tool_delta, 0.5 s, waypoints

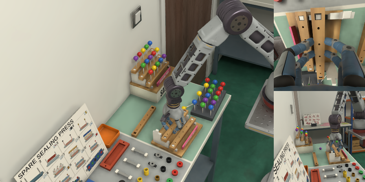R 85 1272 1113, -1 100 -1, -82 -1 57, 20, tips 19 -18 146, 18 18 146, -18 19 146, -18 -18 146. Base. Camera 1350, -4 68 73, 100 7 0

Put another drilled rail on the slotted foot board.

R500500505500500500485t500511496i500484494m500485495r500514495
